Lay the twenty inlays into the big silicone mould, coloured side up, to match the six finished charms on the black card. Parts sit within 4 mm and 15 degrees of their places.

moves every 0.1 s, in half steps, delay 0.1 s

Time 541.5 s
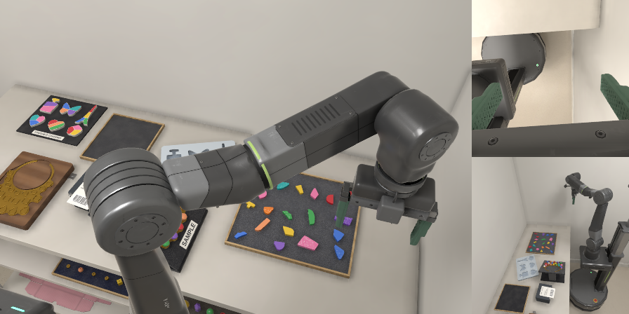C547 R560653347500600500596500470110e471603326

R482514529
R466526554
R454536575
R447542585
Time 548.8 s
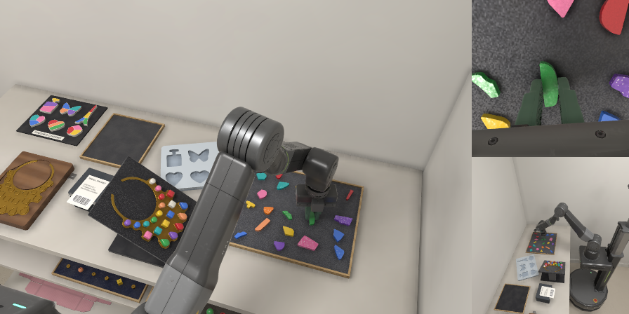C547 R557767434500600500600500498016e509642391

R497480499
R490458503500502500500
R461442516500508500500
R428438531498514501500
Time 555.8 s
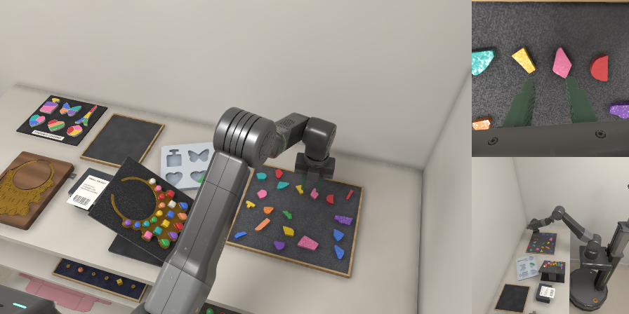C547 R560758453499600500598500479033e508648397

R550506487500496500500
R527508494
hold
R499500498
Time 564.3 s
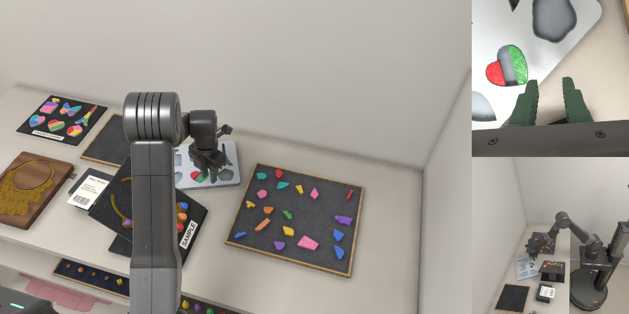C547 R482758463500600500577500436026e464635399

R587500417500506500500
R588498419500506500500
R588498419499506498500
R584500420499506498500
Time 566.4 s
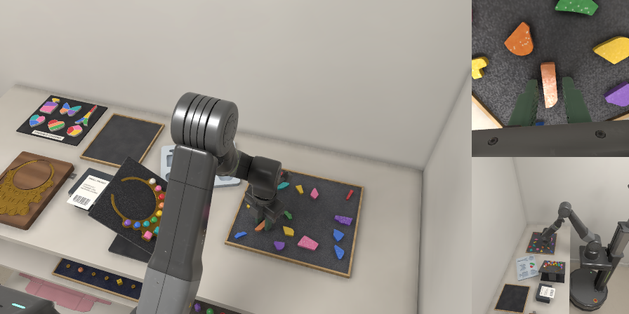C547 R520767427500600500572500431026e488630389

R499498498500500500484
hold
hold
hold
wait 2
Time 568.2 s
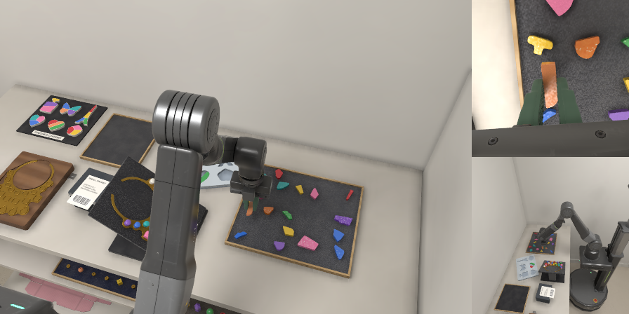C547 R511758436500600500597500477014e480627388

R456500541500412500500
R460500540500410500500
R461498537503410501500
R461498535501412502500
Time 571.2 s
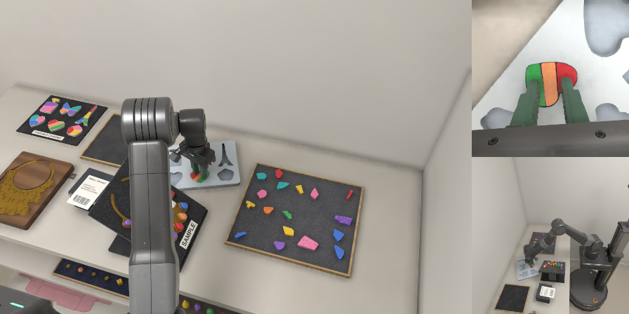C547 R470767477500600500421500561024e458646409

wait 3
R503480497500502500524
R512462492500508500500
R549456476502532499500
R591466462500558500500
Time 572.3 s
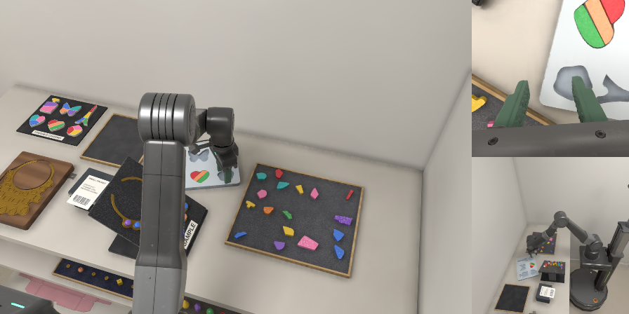C547 R491758468500600500459500591047e471638402

R604500456500572500500
R585502463499552498500
R557506474499530498500
R529510485500514500500
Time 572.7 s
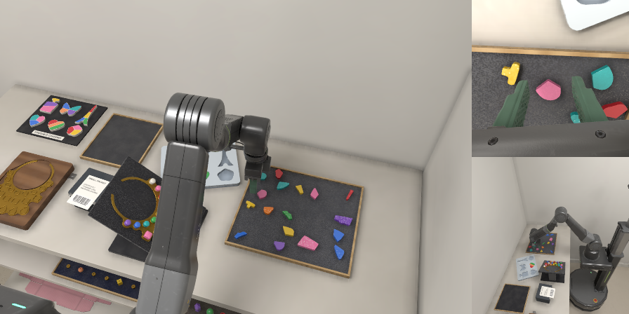C547 R517759458500600500522500598047e483637398

R510506493
hold
R499498498
hold
hold
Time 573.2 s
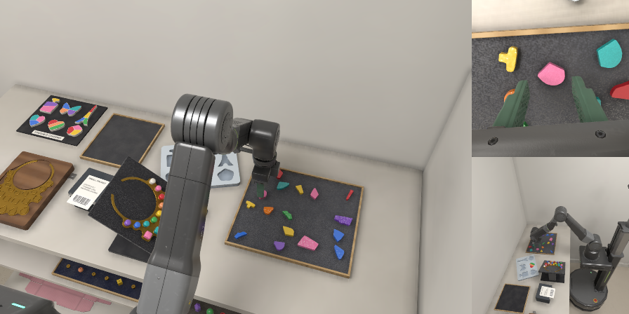C547 R521760456500600500528500596047e486638398

hold
R497500499
R496500499
hold
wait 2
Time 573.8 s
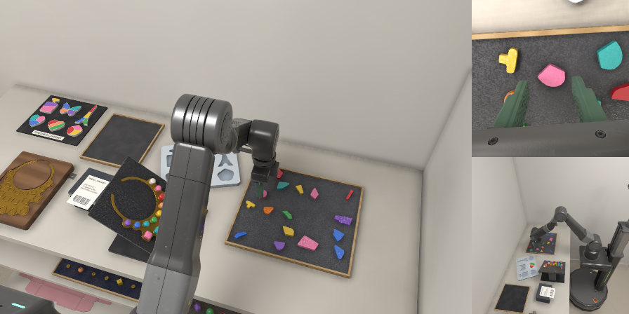C547 R520760456500600500528500596047e486638398

R500506500
R500514500
R500522500
R499528498
R499524498
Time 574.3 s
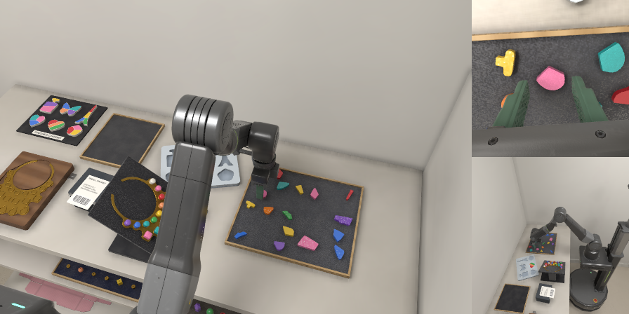C547 R520764456500600500528500596047e486640400

R499512498
R499504498
hold
hold
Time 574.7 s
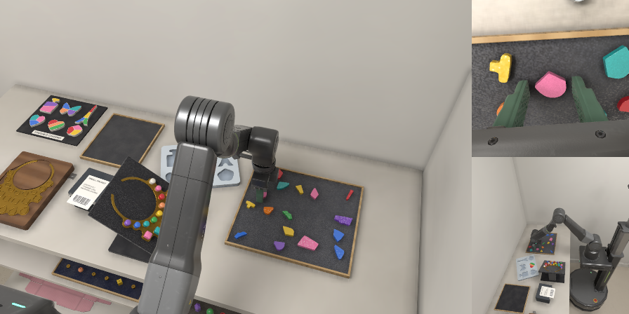C547 R520767456500600500528500596047e487642401

R499498498500500500484
hold
hold
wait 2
R500500500500500500496
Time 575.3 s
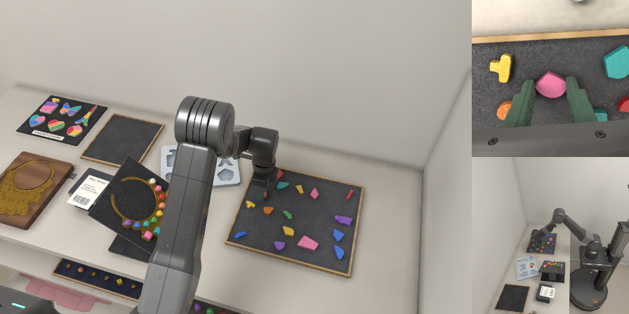C547 R520767456500600500528500596033e487642401

hold
hold
hold
R499482498
R492464500500498500500
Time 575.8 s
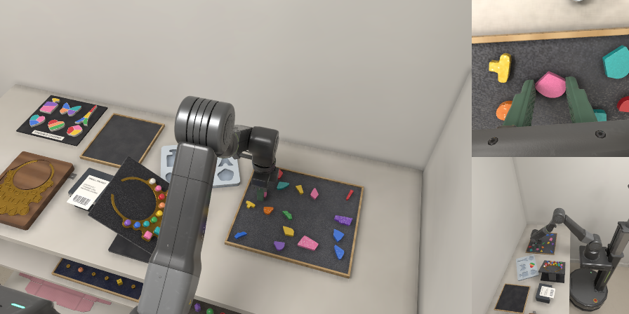C547 R521767456500600500528500596033e487642402

R459452509500486500500
R424454519500472500500
R399470527500462500500
R389488532500456500500
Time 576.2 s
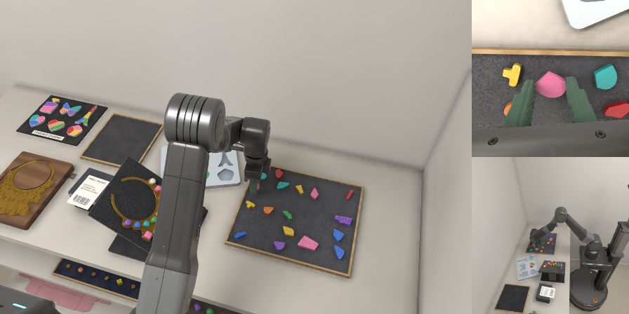C547 R512759459500600500517500598033e481637399

R383498534500450500500
R382500532500446500500
R382500532501446502500
R384498532501448502500
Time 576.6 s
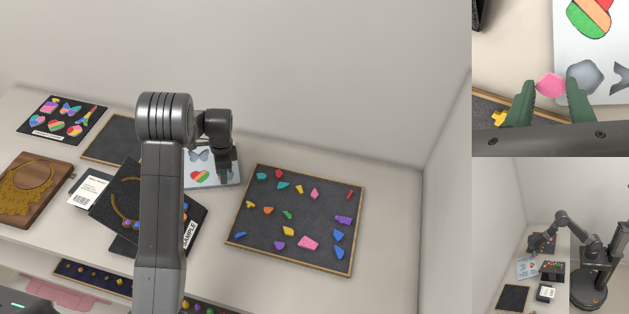C547 R487757466501600500480501598033e466636400

R386500531501452502500
R390504530500460500500
R410518526500470500500
R433530519501480502500
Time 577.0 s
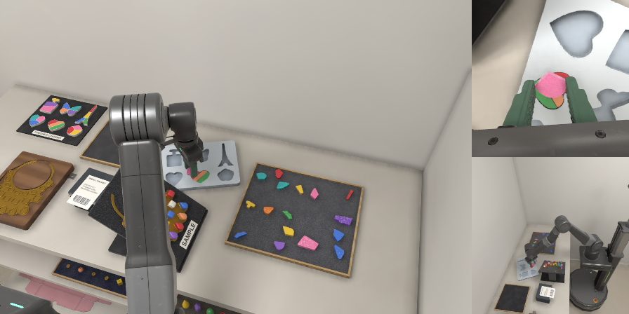C547 R461758473500600499446501584033e453640403

R465532509
R492524500501498502500
R501512497
hold
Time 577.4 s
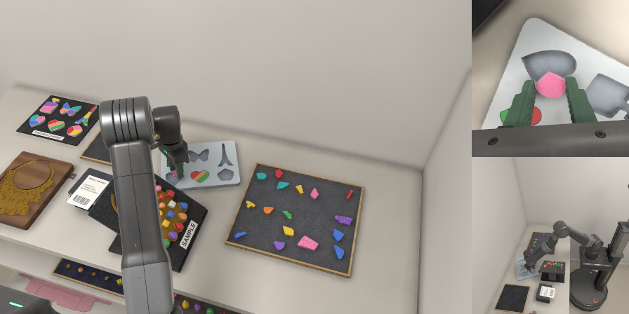C547 R452764476500600499439500579033e448645407

R501498497
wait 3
R503498497
hold
hold
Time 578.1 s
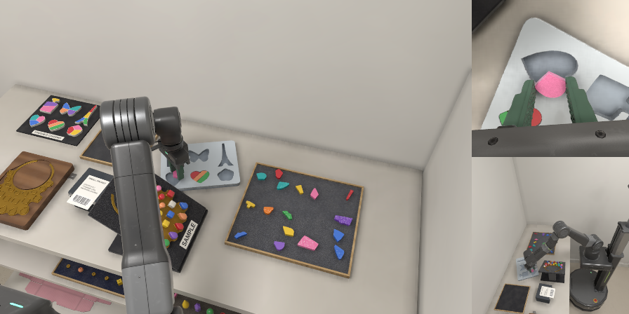C547 R452765476500600499439500579033e448645407

hold
R501504497
R501510497
R504508501
R505502503
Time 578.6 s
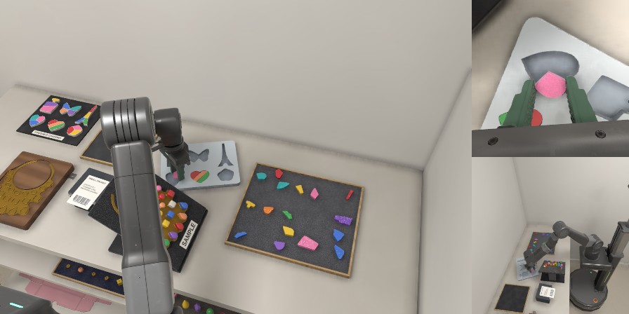C547 R452766476499600499439500579033e448646407

R504498501
hold
hold
R501498497502500499510
R501498497502500499509
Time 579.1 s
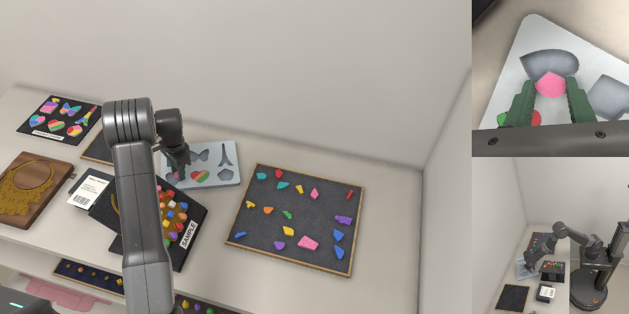C547 R453767477499600499439500579033e448646408

hold
hold
hold
R501498497
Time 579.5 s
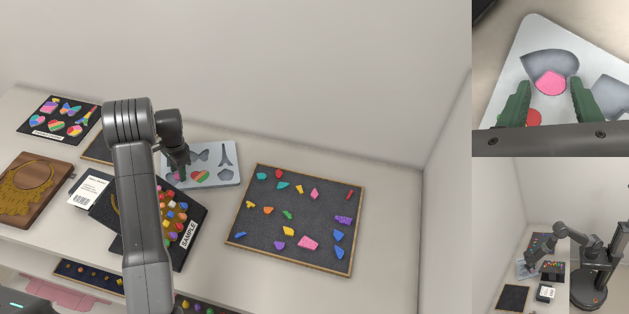C547 R453767477500600500439500579042e448646408

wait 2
R504480499500502500500
R514460498500508500500
R553456496500530500500
R599466495500556500500
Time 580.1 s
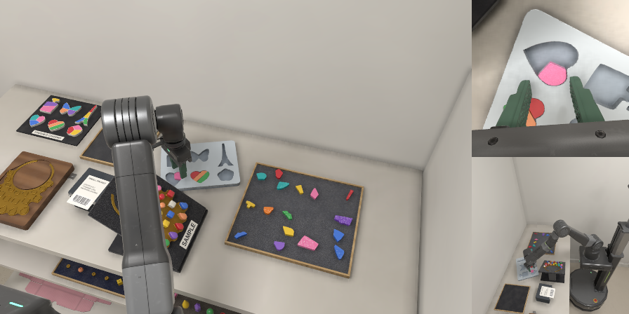C547 R455761477500600500443500582042e449644406

R624480495500576500500
R628492494500588500500
R624498493500592500500
R622500494499592498500
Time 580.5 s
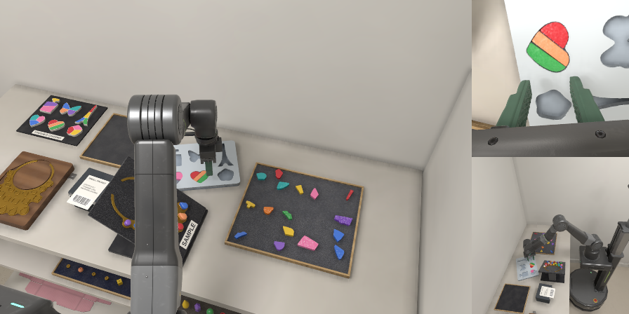C547 R482758476499600500500500600042e462642405

R626500495499592498500
R626498495500588500500
R613500494500570500500
R592504495499550498500
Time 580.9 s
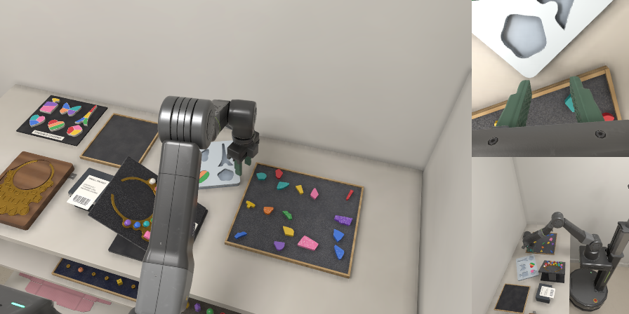C547 R506758475499600500557500582042e477644406

R560506498501530497500
R532508496500512500500
R512506498500504500500
hold
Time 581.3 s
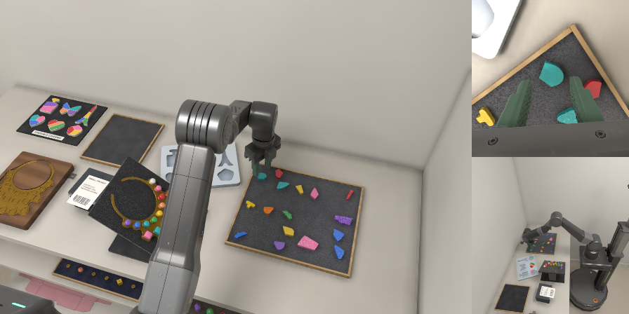C547 R521760475499600500576501565042e486648407

R497498499
hold
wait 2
R497498499
hold
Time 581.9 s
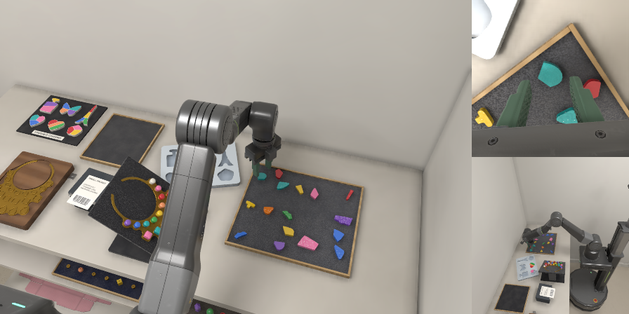C547 R521760475500600500577500564042e486648407

R497500499
hold
hold
hold
R499504498
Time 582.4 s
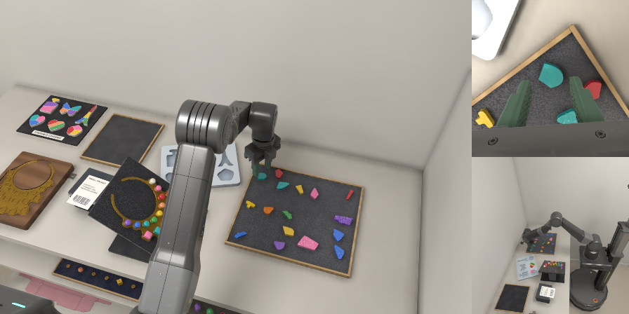C547 R521760475500600500577500564042e486649407

R499514498
R499524498
R499528498
R499522498
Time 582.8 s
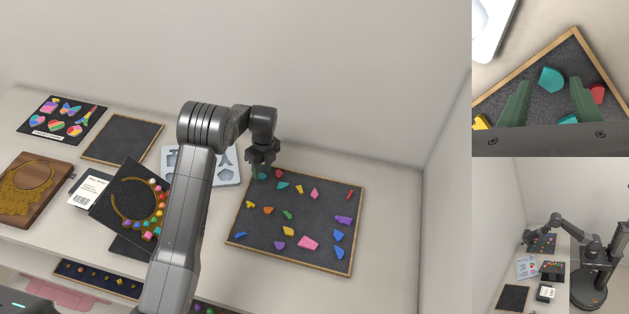C547 R521764475500600500577500564042e486650409

R499512498
R499506498
hold
hold
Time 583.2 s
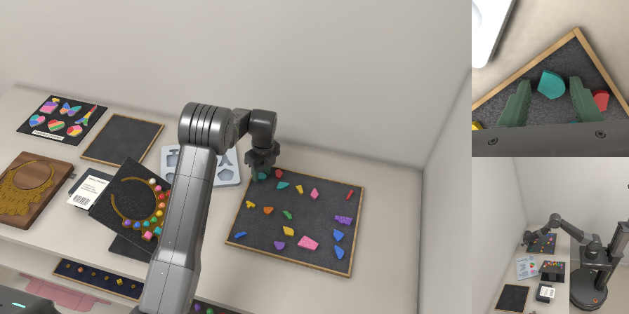C547 R521767475500600500577500564042e486652410

R500498500500500500485
hold
R499498498
hold
hold
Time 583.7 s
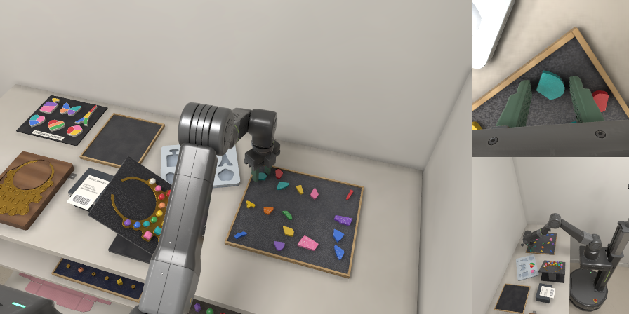C547 R521767475500600500577500564042e486652410

hold
hold
R499498498500500500495
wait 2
R499480498500498500500
R491460499500492500500
R453452498502472499500
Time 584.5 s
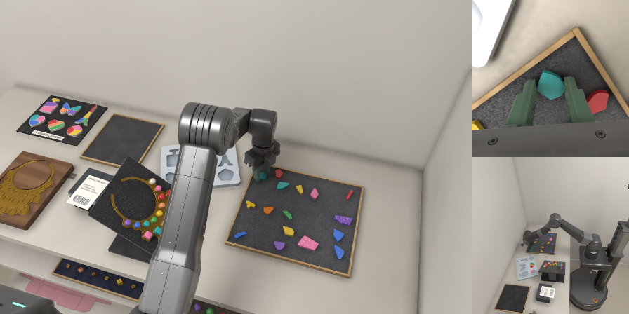C547 R521766475500600500576500565030e486651409

R410456500500450500500
R383472500499430498500
R375490501500416500500
R379498500500410500500
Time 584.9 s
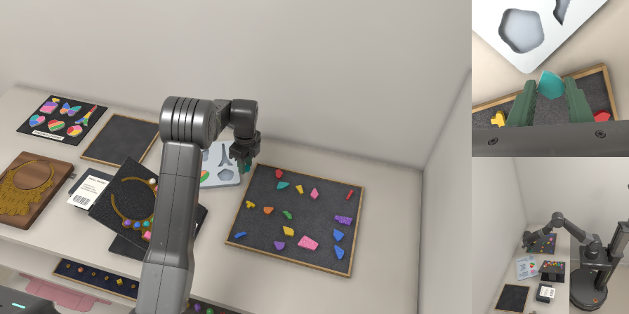C547 R504757475501600500549500587030e476644406

R383498500500408500500
R382498499498408501500
R380498499498410501500
R377500500501414502500
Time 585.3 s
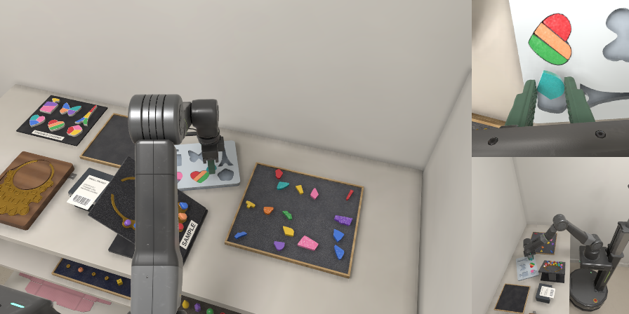C547 R477757475501600500481501598030e461641405

R377504500501420502500
R395516499501438502500
R422528499501460502500
R458532498500480500500
